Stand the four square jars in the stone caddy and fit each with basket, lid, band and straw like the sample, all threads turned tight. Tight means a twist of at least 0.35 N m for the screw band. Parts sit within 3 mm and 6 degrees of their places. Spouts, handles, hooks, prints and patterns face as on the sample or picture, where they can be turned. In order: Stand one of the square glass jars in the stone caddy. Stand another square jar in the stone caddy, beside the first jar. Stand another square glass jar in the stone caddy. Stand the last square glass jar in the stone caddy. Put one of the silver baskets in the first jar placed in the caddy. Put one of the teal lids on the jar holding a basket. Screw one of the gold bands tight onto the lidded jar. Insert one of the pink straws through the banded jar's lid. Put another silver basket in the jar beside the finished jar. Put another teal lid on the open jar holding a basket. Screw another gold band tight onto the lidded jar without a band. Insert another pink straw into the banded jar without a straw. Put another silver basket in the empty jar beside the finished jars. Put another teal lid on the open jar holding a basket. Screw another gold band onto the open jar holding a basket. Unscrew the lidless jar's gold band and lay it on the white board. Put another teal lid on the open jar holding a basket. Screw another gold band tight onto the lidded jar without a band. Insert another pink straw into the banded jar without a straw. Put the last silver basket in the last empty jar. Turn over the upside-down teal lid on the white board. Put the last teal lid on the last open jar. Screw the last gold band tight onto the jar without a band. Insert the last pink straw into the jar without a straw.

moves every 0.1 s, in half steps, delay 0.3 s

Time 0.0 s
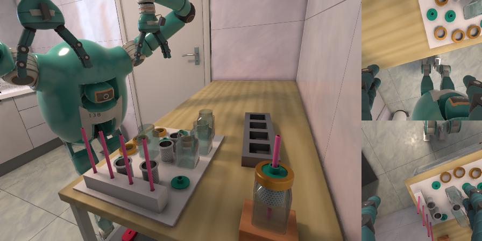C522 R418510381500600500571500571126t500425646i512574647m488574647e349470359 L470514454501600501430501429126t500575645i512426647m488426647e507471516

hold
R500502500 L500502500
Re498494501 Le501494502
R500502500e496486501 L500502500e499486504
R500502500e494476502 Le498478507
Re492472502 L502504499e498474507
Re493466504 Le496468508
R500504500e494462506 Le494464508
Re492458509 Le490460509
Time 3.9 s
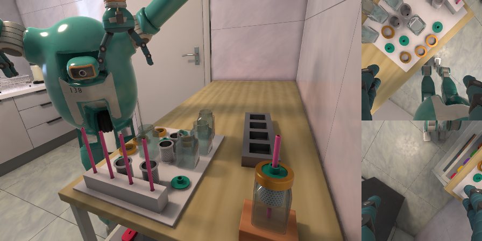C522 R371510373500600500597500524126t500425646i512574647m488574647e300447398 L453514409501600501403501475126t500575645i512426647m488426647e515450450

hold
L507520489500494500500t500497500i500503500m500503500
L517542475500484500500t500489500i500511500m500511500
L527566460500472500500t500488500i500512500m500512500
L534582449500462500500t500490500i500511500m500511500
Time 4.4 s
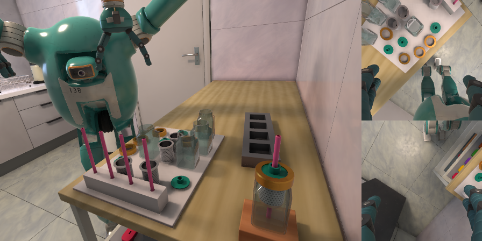C522 R371510373500600500597500524126t500425646i512574647m488574647e301447398 L453514409501600500403501475126t500575645i512426647m488426647e515450449

L538594441500454500500t500492500i500511500m500511500e501536470
L540598441497452499500t500494500i500511500m500511500e498536469
L535594446497454499500t500494500i500511500m500511500e496538468
L531582454497460499500t500494500i500511500m500511500
L521564468497472499500t500493500i500511500m500511500
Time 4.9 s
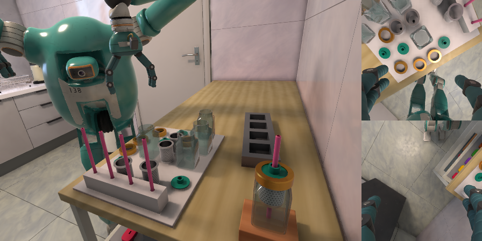C522 R371510373500600500597500524126t500425646i512574647m488574647e301448398 L461534396500600501416501445099t500559646i512444647m488444647e516460442

L513548481500484500500t500492500i500504500m500504500
L505524490t500492500i500505500m500505500
L503508497t500491500
L500500500t500500499
Lt500489499i500512499m500512499
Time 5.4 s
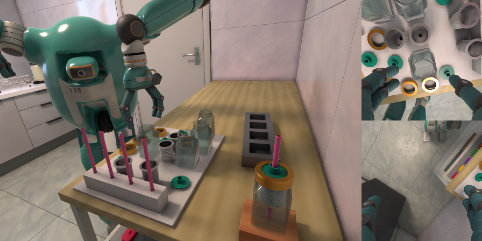C522 R371510373500600500597500524126t500425646i512574647m488574647e301447398 L468553387500600501434501425075t500549646i512457647m488457647e515467437

Lt500496500i500501500m500501500
Lt500489499i500507499m500507499
Lt500501500i500496500m500496500
L500500500500498500500i500496500m500496500
hold
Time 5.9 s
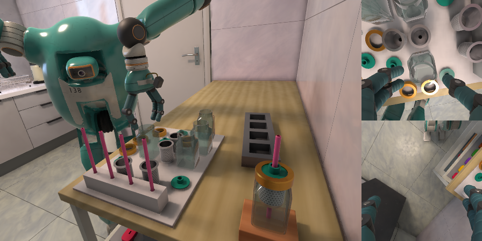C522 R371510373500600500597500524126t500425646i512574647m488574647e301447398 L468553387500600501434501425058t500539646i512464647m488464647e515467437

hold
hold
hold
L496514501t500495500i500505500m500505500
L494528502498500501500
L496528501t500495500i500505500m500505500
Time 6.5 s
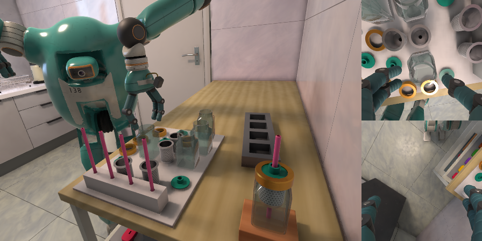C522 R371510373500600500597500524126t500425646i512574647m488574647e301447398 L468553387500600501435501424063t500540645i512461647m488461647e515467437

L500516500t500495500i500505500m500505500
L502506499t500495500i500505500m500505500
L500502500t500495500i500505500m500505500
Lt500495500i500505500m500505500
Lt500495500i500505500m500505500
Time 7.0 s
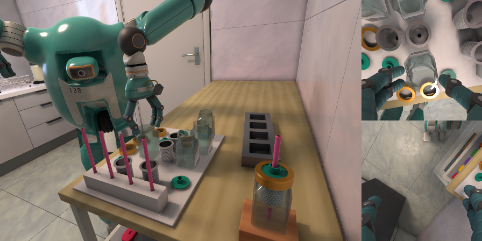C522 R371510373500600500597500524126t500425646i512574647m488574647e301447398 L467558387500600500435500424050t500534646i512467647m488467647e515470435

Lt500499500i500501500m500505500
Lt500493498i500505499m500505499
Lt500485495i500511497m500510497
Lt500479493i500516496m500514496
L502496499m500514496
L501476502t500480494i500516496m500515496
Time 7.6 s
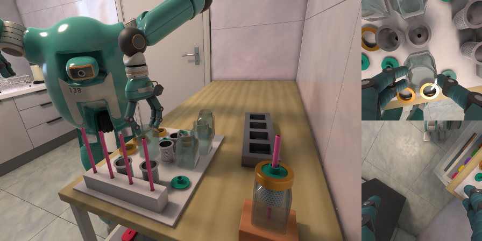C522 R371510373500600500597500524126t500425646i512574647m488574647e301447398 L467558387500600500435500424041t500529645i512471647m488472647e515470435

L502452506
L507424516
L517408534e517452553
L531408557500498500500
L546420576500496500500
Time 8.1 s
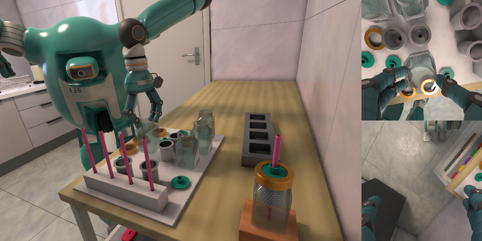C522 R371510373500600500597500524126t500425646i512574647m488574647e300447398 L468549389500600500435500424039t500528645i512472647m488472647e517466439

L563438583
L576454585502496499500
L587472581
L597484572502498499500
L606496562502496499500
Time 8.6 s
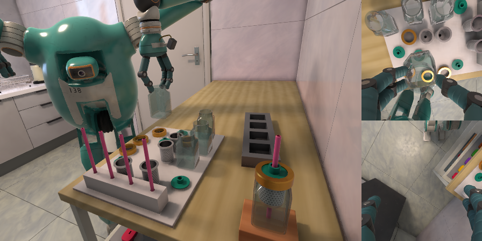C522 R371510373500600500597500524126t500425646i512574647m488574647e300448398 L482530408500600499437500423039t500528645i512472647m488472647e526460467

L612502552
L616508540500498500500
L619510531500496500500
L622512526
L623514521501498497500
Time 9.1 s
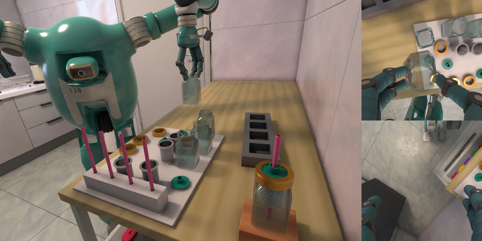C522 R371510373500600500597500524126t500425646i512574647m488574647e300448398 L510529424499600499439499421039t500528645i512472647m488472647e530467496

L621516515501498497500
L620520514501496497500
L618528514
L614536513499498498500
L599546512499498498500
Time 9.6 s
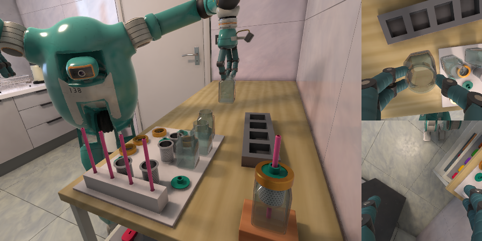C522 R371510373500600500597500524126t500425646i512574647m488574647e300448398 L542533429499600500441500419039t500528645i512472647m488472647e529469502

L578552508499498498500
L548550505
L524542503
L507524502
hold
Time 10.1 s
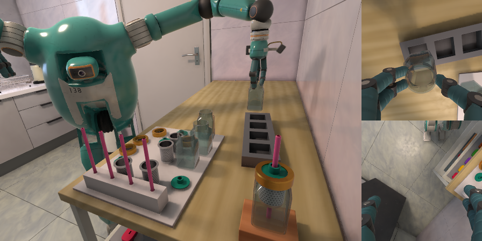C522 R371510373500600500597500524126t500425646i512574647m488574647e300448398 L566545432499600500443499418039t500528645i512472646m488472647e531470495

hold
hold
hold
hold
L499502498
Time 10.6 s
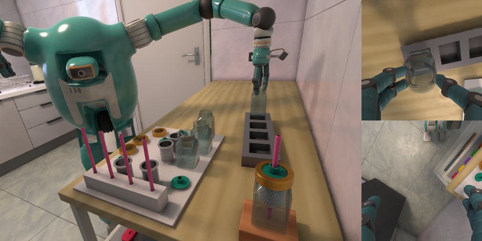C522 R371510373500600500597500524126t500425646i512574647m488574647e300447398 L567549432499600500443499418039t500528645i512472647m488472647e531470495

L501506497
L501510497498498501500
L499510498
L499510498
L500508500
L500508500
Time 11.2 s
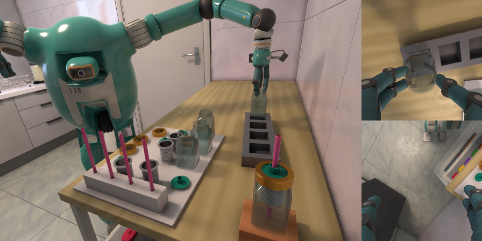C522 R371510373500600500597500524126t500425646i512574647m488574647e300448398 L567550432499600499443498418039t500528645i512472647m488472647e531470494

L500508500
L500508500
L500508500
L500510500
L500508500
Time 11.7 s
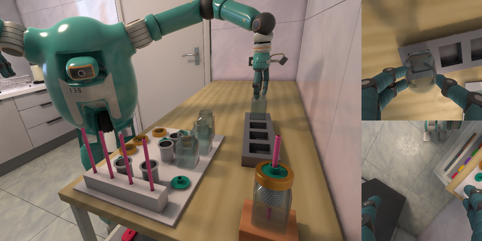C522 R371510373500600500597500524126t500425646i512574647m488574647e300448398 L567553432499600499444498417039t500528645i512472647m488472647e531471493

L500508500
L498508501
L498510501
L500510500
L500508500
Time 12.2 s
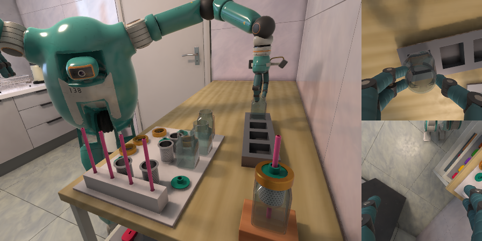C522 R371510373500600500597500524126t500425646i512574647m488574647e300448398 L567556432499600499444498417039t500528645i512472647m488472647e532471492

L500504500
L500502500
hold
hold
L500502500t500488497i500510498m500510498
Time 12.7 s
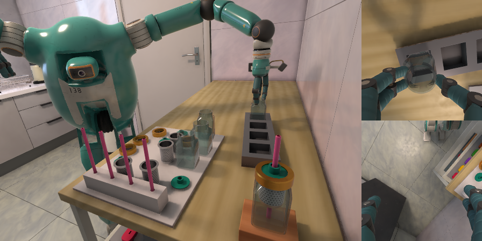C522 R371510373500600500597500524126t500425646i512574647m488574647e300447398 L567558432499600499444498417039t500528645i512472646m488472647e532471492

L500502500500498500500t500498500i500502500m500502500
Lt500501500i500499500m500499500
L500498500500502500500t500502500i500497500m500497500
L498482501t500503500i500496500m500496500
L493462498500498500500t500505500i500494500m500493500
L471448488500482500500t500509500i500492500m500491500
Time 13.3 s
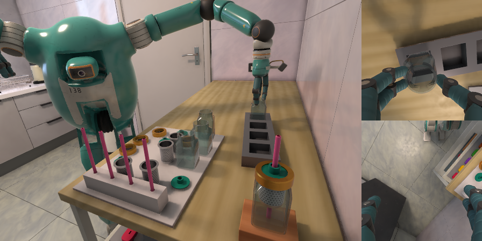C522 R371510373500600500597500524126t500425646i512574647m488574647e301448398 L567558432499600499444499417044t500531645i512470647m488471647e532471491

L444450476500466500500
L417466466500452500500
L401484461501444502500
L396498458501440502500
L393506457501438502500
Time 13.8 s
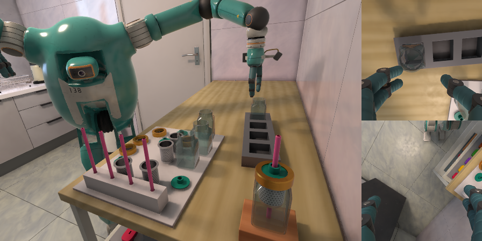C522 R371510373500600500597500524126t500425646i512574647m488574647e301447398 L556547427500600499463499407061t500540645i512462647m488461647e531469495

L393512457501438502500
L398514458500440500500
L408516463500446500500
L422516468499454503500e497496453
L444518478499468503500
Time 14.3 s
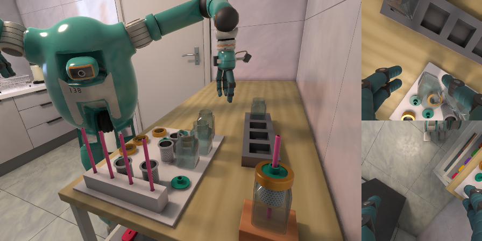C522 R371510373500600500597500524126t500425646i512574647m488574647e301448398 L528548416501600500518500402062t500540645i512461647m488461647e532470488

L462516485501480502500
L481512494501490502500
L495504497
hold
L500500500500500500500
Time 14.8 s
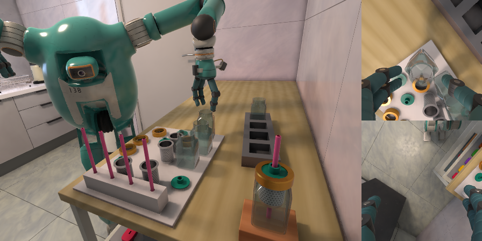C522 R371510373500600500597500524126t500425646i512574647m488574647e301447398 L514552411500600501543501410062t500540645i512461647m488461647e531470479

hold
L500502500t500496500i500504500m500504500
L500516500t500495500i500505500m500505500
L500530500t500495500i500505500m500505500
L500528500t500495500i500505500m500505500
L500520500t500495500i500505500m500505500
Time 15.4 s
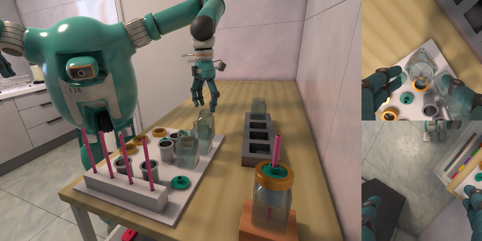C522 R371510373500600500597500524126t500425646i512574647m488574647e301447398 L514553411500600500543500410059t500539645i512463647m488462647e531470478

Lt500495500i500505500m500505500
Lt500495500i500505500m500505500
Lt500495500i500505500m500505500
Lt500500499i500501500m500502500
Lt500493498i500506499m500505499
